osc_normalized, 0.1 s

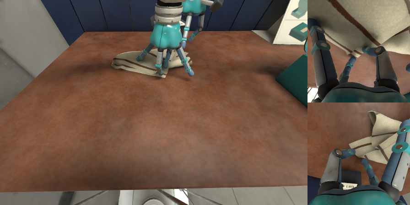R 588 -118 63, 2 0 -100, 26 96 1, 26, tips 0 -20 123, 96 0 108, 0 20 123, -92 0 112. L 451 -32 22, -1 1 -100, 91 -42 -1, 26, tips 0 20 123, 94 0 110, 0 -19 123, -90 0 114. Base. Head 0 52. Camera 152 0 221, 61 0 -79, 0 -100 0

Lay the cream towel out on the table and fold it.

[0.000, 0.000, 0.000, 0.000, 0.000, 0.000, 0.59, 0.000, 0.000, 0.000, 0.000, 0.000, 0.000, 0.000, 0.000, 0.000, 0.000, 0.000, 0.000, 0.000, 0.001, -0.007, 0.000, 0.000, 0.000, 0.59, 0.000, 0.000, 0.000, 0.000, 0.000, 0.000, 0.000, 0.000, 0.000, 0.000, 0.000, 0.000, 0.000, 0.000, 0.000, 0.000, 0.000]
